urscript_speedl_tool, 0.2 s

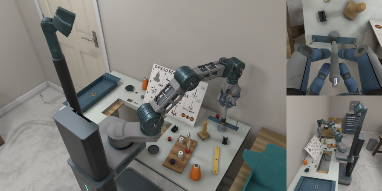R 423 981 1052, 0 100 1, -21 -1 98, 27, tips 0 -23 157, 23 0 157, 0 23 157, -23 0 157. Base. Camera 1206, -4 65 76, 100 7 0

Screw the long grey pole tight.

speedl(in_tool([0.000, 0.000, 0.000, 0.00, 0.00, 0.03]), a=5)
rq_move(227)
set_thumb([0.000, 0.025, 0.000])
set_index([-0.023, 0.000, -0.001])
set_middle([0.000, -0.027, -0.001])
set_ring([0.021, 0.000, 0.000])
set_base([0.000, 0.000, 0.00])
